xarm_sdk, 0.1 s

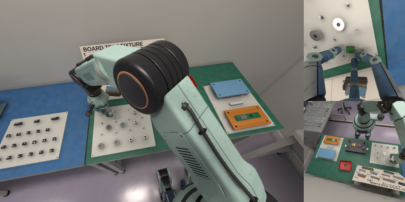R 431 377 52, 0 0 -100, 77 64 0, 27, tips 0 -45 146, 9 5 147, -9 5 147. Base. Head -10 56. Camera 50 198 643, 55 -10 -83, -17 -98 0
arm.set_servo_cartesian([431.3, 376.9, 52.3, -179.7, 0.0, 129.6])
arm.set_gripper_position(162)
arm.move_thumb(0.0, -44.7, 146.3)
arm.move_index(8.9, 5.0, 146.8)
arm.move_middle(-8.5, 4.6, 146.8)
base.move(0.0, 0.0, 0.0)
head.move(-10.0, 55.9)

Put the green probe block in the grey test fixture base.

arm.set_servo_cartesian([430.0, 381.1, 52.3, -179.7, 0.0, 150.1])
arm.set_gripper_position(158)
arm.move_index(8.7, 5.0, 146.8)
arm.move_middle(-8.4, 4.6, 146.8)
base.move(-0.1, 0.0, 0.0)
